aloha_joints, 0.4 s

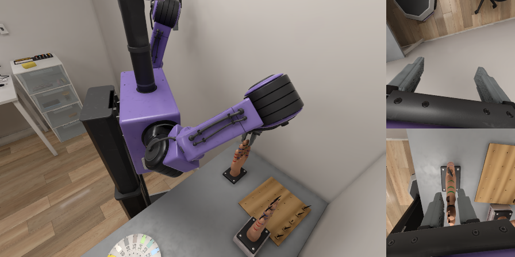R joints 133 17 43 107 111 65 7, 455 -80 232, 0 0 -100, 57 -82 0, 27. L joints 161 -17 -82 91 68 -128 -31, 249 500 598, 0 0 -100, 0 100 0, 94. Torso joints 784. Base. Camera 45 -566 816, 22 72 -66, 96 -28 1
[2.809, -0.297, -1.434, 1.588, 1.180, -2.238, -0.545, 1.00, 2.327, 0.301, 0.743, 1.869, 1.935, 1.128, 0.122, 0.29, 0.784, 0.000, 0.000, 0.000]

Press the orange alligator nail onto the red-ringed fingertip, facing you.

[2.810, -0.298, -1.435, 1.590, 1.179, -2.238, -0.546, 1.00, 2.383, 0.326, 0.765, 1.866, 1.955, 1.205, 0.069, 0.29, 0.784, 0.000, 0.000, 0.000]
